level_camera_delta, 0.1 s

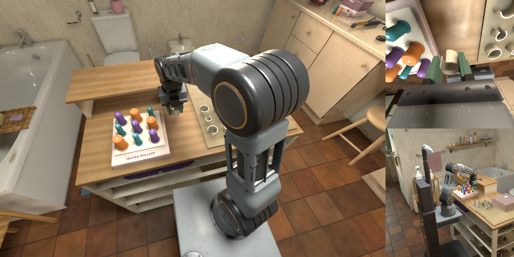R -71 479 432, 1 100 0, 97 -1 24, 35. Base. Camera 620, 0 82 57, 100 0 0

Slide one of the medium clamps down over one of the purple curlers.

R445497501500500501465 B500500500
